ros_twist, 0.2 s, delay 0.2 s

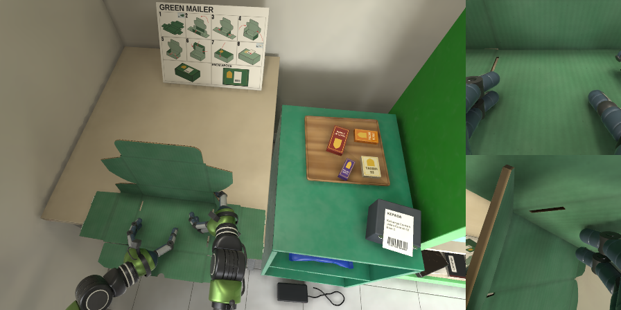R 659 -101 35, 54 63 -56, -83 50 -24, 78, tips 0 -50 145, 12 46 145, -12 43 147. L 576 37 19, 90 -1 -44, -5 -100 -8, 97, tips 0 59 145, 12 -55 147, -12 -57 147. Base. Camera 391 -256 859, 49 9 -87, 12 -99 -4

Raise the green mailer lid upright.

right_twist: {linear: {x: 0.000, y: 0.001, z: -0.005}, angular: {x: 0.00, y: -0.03, z: -0.01}}
right_gripper: {position: 0.079}
right_thumb: {thumb_x: 0.000, thumb_y: -0.005, thumb_z: 0.002}
right_index: {index_x: 0.000, index_y: 0.000, index_z: 0.000}
right_middle: {middle_x: 0.000, middle_y: 0.000, middle_z: 0.000}
left_twist: {linear: {x: 0.077, y: 0.177, z: 0.056}, angular: {x: -0.05, y: 0.20, z: -0.57}}
left_gripper: {position: 0.072}
left_thumb: {thumb_x: 0.000, thumb_y: -0.005, thumb_z: 0.000}
left_index: {index_x: 0.000, index_y: 0.005, index_z: 0.000}
left_middle: {middle_x: 0.000, middle_y: 0.000, middle_z: 0.000}
cmd_vel: {linear: {x: 0.000, y: 0.000}, angular: {z: 0.00}}
